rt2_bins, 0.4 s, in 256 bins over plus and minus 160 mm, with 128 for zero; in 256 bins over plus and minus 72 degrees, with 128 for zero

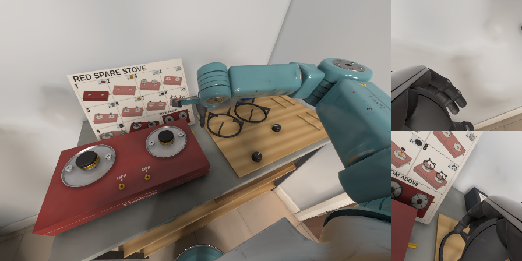R 523 -203 957, 7 -3 -100, 91 -41 8, 39, tips 15 9 125, 15 83 126, 6 43 74. L 544 522 1006, 0 0 -100, -95 -31 0, 22, tips 15 -28 124, 23 -65 125, 7 -65 125. Base. Head -23 46. Camera 179 -31 1275, 64 -27 -72, -39 -92 0

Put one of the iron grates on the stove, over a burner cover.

0 134 52 118 126 124 116 150 128 129 127 128 128 128 128 128 128 128 128 128 128 128 128 195 128 128 128 128 128 128 128 128 128 128 128 128 128 128
